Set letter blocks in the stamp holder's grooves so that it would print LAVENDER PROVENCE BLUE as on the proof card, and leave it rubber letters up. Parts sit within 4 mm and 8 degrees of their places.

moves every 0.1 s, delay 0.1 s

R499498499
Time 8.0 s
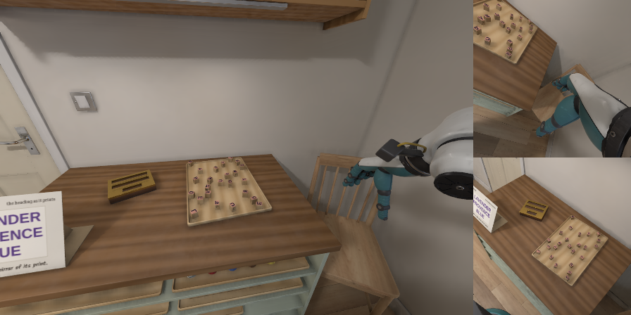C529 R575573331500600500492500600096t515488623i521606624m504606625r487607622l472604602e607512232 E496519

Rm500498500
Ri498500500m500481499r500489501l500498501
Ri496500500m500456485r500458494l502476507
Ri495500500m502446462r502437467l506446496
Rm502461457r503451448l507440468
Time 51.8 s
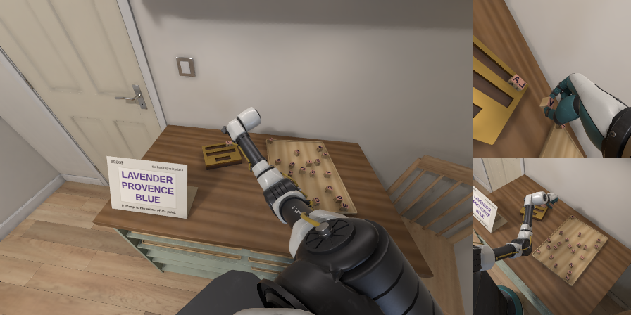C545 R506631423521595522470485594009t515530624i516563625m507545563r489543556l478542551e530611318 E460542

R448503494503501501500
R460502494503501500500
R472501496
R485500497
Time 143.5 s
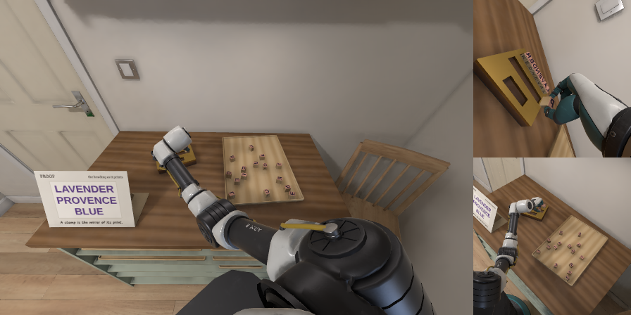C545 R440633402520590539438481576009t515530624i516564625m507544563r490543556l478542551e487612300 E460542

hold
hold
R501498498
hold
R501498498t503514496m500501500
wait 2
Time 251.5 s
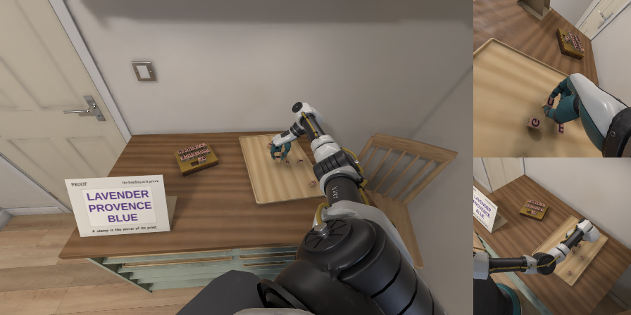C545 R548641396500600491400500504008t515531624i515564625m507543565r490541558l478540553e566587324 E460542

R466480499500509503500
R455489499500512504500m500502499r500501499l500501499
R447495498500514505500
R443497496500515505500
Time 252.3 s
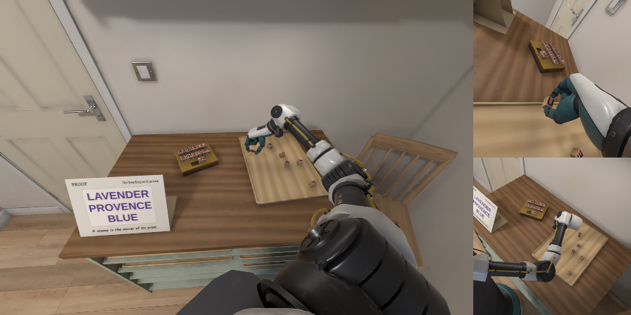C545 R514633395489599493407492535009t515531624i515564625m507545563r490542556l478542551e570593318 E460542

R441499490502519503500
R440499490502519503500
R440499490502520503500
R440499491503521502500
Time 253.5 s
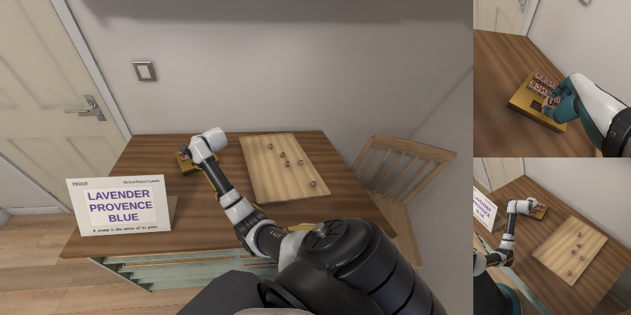C545 R454634389482598512453481586009t515531624i515564625m507545563r490542556l478542551e510624299 E460542

hold
hold
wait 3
R501499499
hold
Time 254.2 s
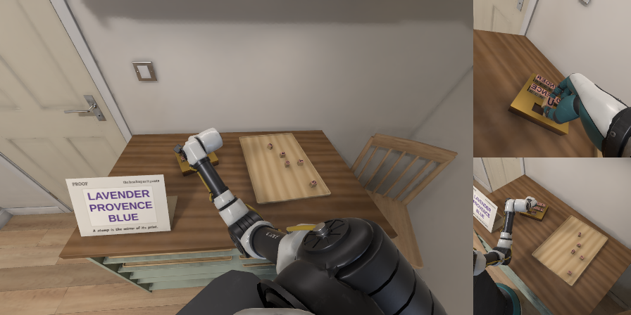C545 R452634389483598513455480587009t515531624i515564625m507545563r490542556l478542551e507624298 E460542

hold
hold
R501506500500501500500
R502514501
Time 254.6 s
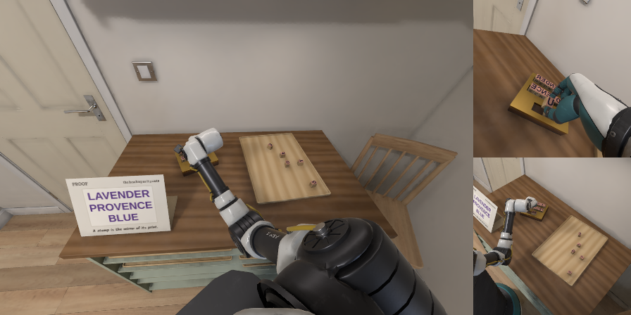C545 R453634389483598513455480587009t515531624i515564625m507545563r490542556l478542551e508624298 E460542

R503518500499501500500
R502514500
R501509499
R500505498
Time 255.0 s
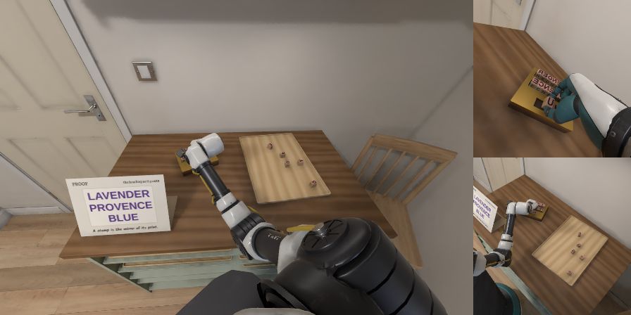C545 R453641390483598513456481588009t515531624i515564625m507545563r490542556l478542551e509625297 E460542

R500502497
R500501497498500499500t502516495r499501499
R500502499494500497500
R500502502490500495500
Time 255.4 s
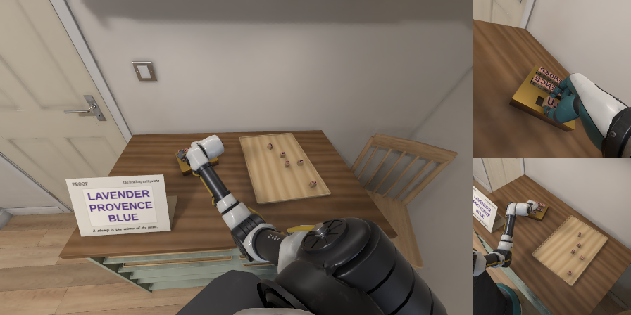C545 R454642390484598511455483588009t515531624i515564625m507545563r490543556l478542551e509625297 E460542

R500503504489500494500
R500502504490500494500
R500500502493500496500
hold
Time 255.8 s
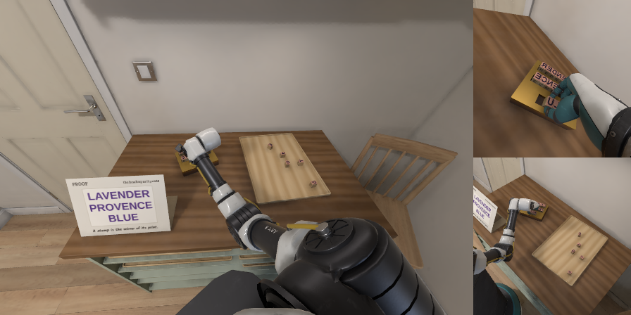C545 R454644391491600498455498589009t516531624i515564625m507545563r489543556l478542550e506621302 E460542

hold
hold
hold
hold
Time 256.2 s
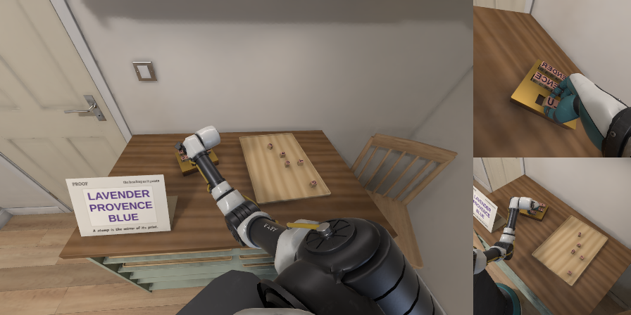C545 R454644391492600496455500589009t516531624i515564625m507545563r489543556l478542550e505619304 E460542

R501499500
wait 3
Rt501508498i501492498
Rt499500500i500499500
Rt500498500i500502500
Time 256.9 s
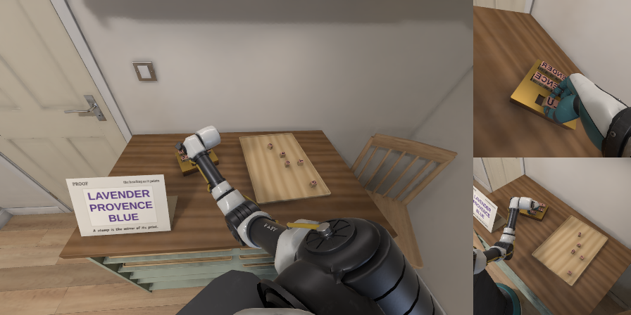C545 R454644391492600496455500589010t516530624i516565625m507545563r489543556l478542550e505619304 E460542

Rt500497500i500503500
hold
hold
hold
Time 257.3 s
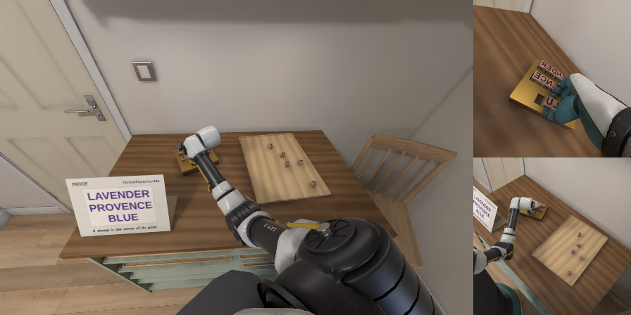C545 R454644391492600496455500589014t516527624i516567625m507545563r489543556l478542550e505619304 E460542

Ri500501500
hold
R499497499
R499494499i500501500
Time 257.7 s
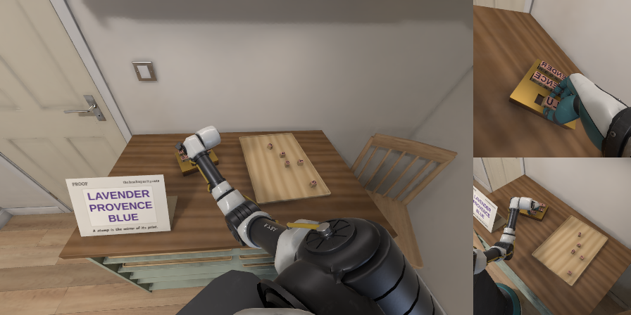C545 R454644391492600496455500589015t516527624i516567625m507545563r489543556l478542550e505619304 E460542

R500488498
R501481499t500499500m500499502r500499501l500499501
R503474500m500499505r500499502l501497503
R509473503t499497500i499501500m500500506r500500505l500499504
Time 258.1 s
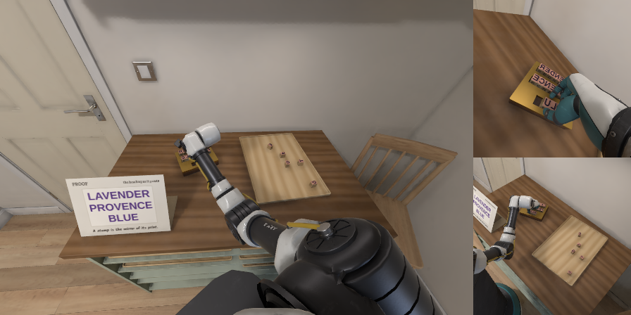C545 R454640391492600496455500589015t516527624i516568625m507545564r490542556l478541551e505619305 E460542

R519478506501499499500m500500506r500499504l501499503
R531486511501498498500i500501500m500500503r500498506l501499505
R542492515501497498500m500500502r500499505l501499504
R550497518501497498500m500500502r500500504l500500504
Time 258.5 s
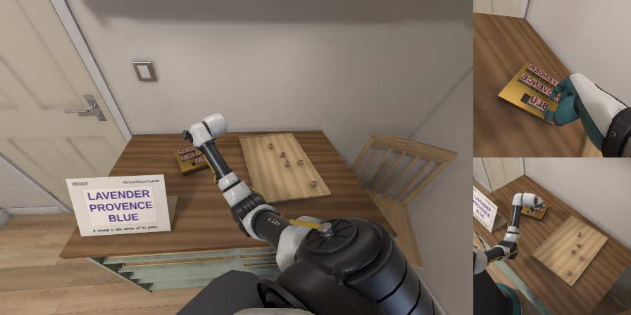C545 R463633395494600497453500588018t515524624i515570625m507544570r490540563l479539557e509617309 E460542

R554499519501497497500l500500502
R555499520502497497500m499500502r500500501
R556499521502496497500
R555500521502496497500m500500502
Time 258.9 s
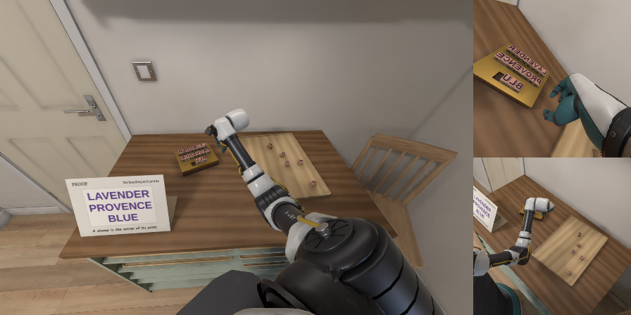C545 R483633402497600498450500586018t515524624i515570625m506544572r490541566l478539559e526615315 E460542

R556501521502497497500
R555503520502497498500m500499501
R555504520502497498500
R555505520502497497500
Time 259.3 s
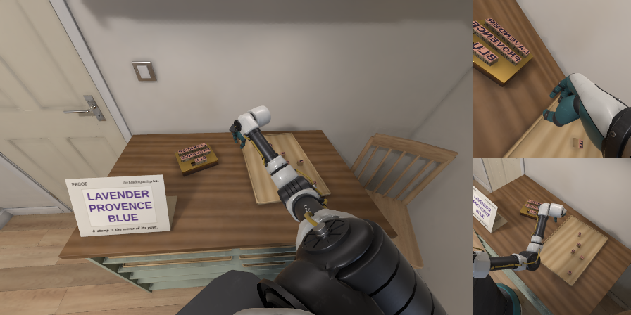C545 R504635411501600501445500584018t515524624i515570625m506544574r490541566l478539559e543609319 E460542

R554505520502497497500
R554506520502497497500
R554506520502497497500
R549507517502497498500
